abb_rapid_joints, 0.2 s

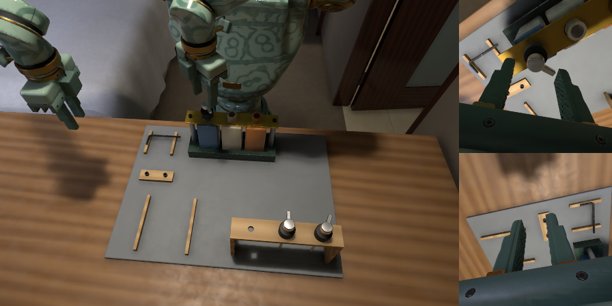R joints 129 51 -111 102 141 -107 -13, 497 -277 236, 1 -1 -100, -100 -9 -1, 25. L joints 143 3 -116 109 148 -71 66, 367 -27 214, 0 0 -100, 63 78 0, 47. Torso joints 268. Base. Camera 853 119 695, -57 -11 -82, -17 99 -1
T_ROB_R: MoveAbsJ [129.5,51.5,-110.7,102.4,141.2,-107.5,-13.1], vmax, fine, tool0;
T_ROB_R: g_MoveTo 24.5;
T_ROB_L: MoveAbsJ [143.3,2.6,-115.7,109.3,148.1,-70.6,66.4], vmax, fine, tool0;
T_ROB_L: g_MoveTo 46.5;
Set_torso [267.7];
Set_base [0.0,0.0,0.0];

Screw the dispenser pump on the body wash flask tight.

T_ROB_R: MoveAbsJ [129.4,51.5,-110.7,102.4,141.2,-107.4,-13.2], vmax, fine, tool0;
T_ROB_L: MoveAbsJ [143.7,2.4,-116.5,109.3,148.5,-69.3,93.2], vmax, fine, tool0;
